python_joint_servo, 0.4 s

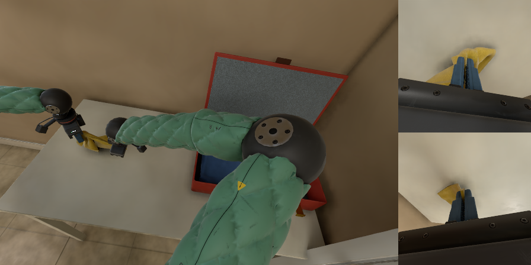R joints 117 21 -127 113 -88 38 -15, 707 68 123, 20 30 -93, -95 -18 -26, 3. L joints 93 56 -96 118 89 -86 -152, 680 249 133, 0 0 -100, 57 82 0, 5. Torso joints 605. Base. Camera 357 -303 799, 64 10 -76, 30 -95 12
right.servo_j([2.036, 0.365, -2.219, 1.972, -1.537, 0.664, -0.254])
right.gripper.move(0.003)
left.servo_j([1.618, 0.972, -1.681, 2.059, 1.549, -1.496, -2.659])
left.gripper.move(0.005)
torso.move(0.605)
base.move(0.000, 0.000, 0.000)

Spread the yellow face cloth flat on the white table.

right.servo_j([1.949, 0.458, -2.190, 2.100, -1.877, 0.723, -0.034])
left.servo_j([1.571, 0.950, -1.710, 2.144, 1.484, -1.455, -2.583])
left.gripper.move(0.003)
